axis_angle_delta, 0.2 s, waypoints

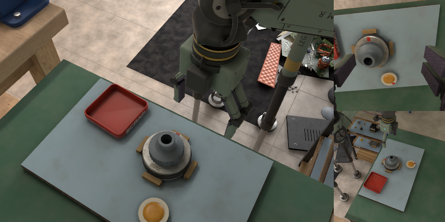R 559 55 187, 1 0 -100, 10 99 1, 98. Camera 870 165 652, -49 -29 -82, -51 86 -1

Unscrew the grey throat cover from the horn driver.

position: 2.5 -3.4 -2.5; rotation: 0.00 0.00 -1.00 9.0; gripper: 9.4
